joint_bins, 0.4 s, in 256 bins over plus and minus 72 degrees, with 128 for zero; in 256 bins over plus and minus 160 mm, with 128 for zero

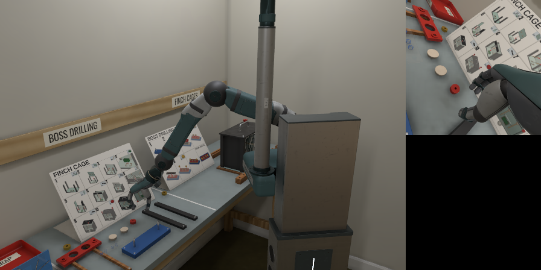R joints -78 60 88 -5 1, 178 633 67, -1 -1 -100, 22 98 -1, 46, tips 15 16 125, 21 77 125, 4 77 125. Torso joints 740. Base. Camera -1096 453 798, 95 -7 -31, -8 -100 -2

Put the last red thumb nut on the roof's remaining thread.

126 131 123 130 127 122 128 128 128 128 128 128 128 128 128 128 128 128 128
